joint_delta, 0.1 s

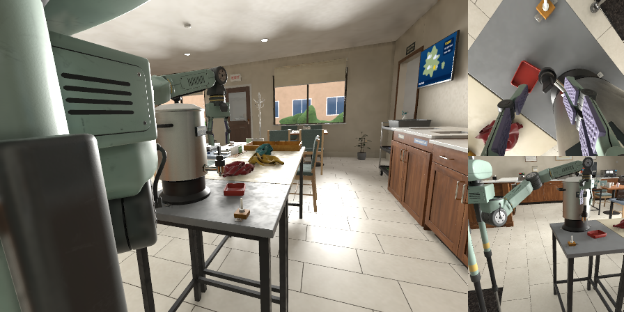R joints -47 119 92 58 64 103 118, 812 154 250, 0 0 -100, -74 67 0, 56. Torso joints 606. Base. Camera 57 -265 338, 89 42 -18, 42 -91 -5

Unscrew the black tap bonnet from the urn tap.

R477478503546510468490500 B500500500
